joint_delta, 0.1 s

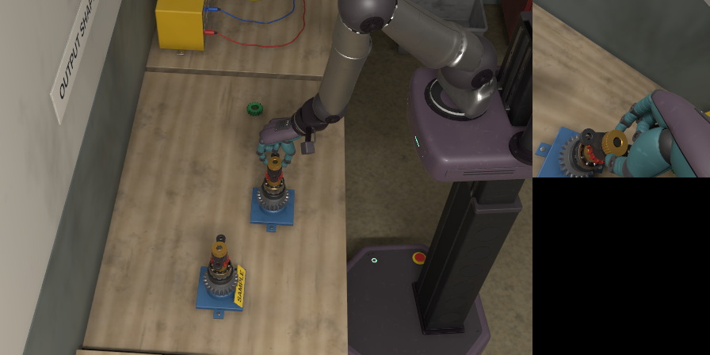R joints -18 50 -19 129 4 -32 24, 452 -17 189, 0 0 -100, 96 -29 0, 16, tips 14 24 125, 17 67 126, 7 44 69, -10 42 62, -22 41 56. Torso joints 914. Base. Camera 576 1091 1536, -6 -62 -78, -100 7 2

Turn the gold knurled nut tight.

R499500500500502501500486t503499500i498501500m500500500r500500499l500500500 B500500500
